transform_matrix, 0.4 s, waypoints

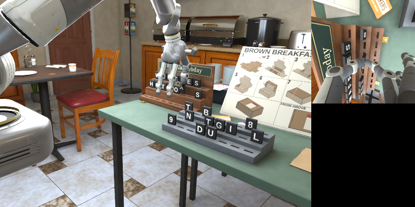R 779 29 123, 32 -3 -95, -94 7 -32, 6, tips 0 -16 176, 30 110 168, 0 13 178, -30 111 168. Base. Camera -73 -571 340, 72 63 -29, 66 -75 1
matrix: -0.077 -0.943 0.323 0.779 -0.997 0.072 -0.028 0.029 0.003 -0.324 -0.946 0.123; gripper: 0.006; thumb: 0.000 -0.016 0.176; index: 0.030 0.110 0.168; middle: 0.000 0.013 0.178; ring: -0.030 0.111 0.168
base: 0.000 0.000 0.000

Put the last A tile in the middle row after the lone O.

matrix: -0.076 -0.942 0.327 0.780 -0.997 0.072 -0.026 0.029 0.001 -0.328 -0.945 0.121; gripper: 0.000; thumb: 0.000 -0.013 0.175; middle: 0.000 0.008 0.176; ring: -0.030 0.110 0.168
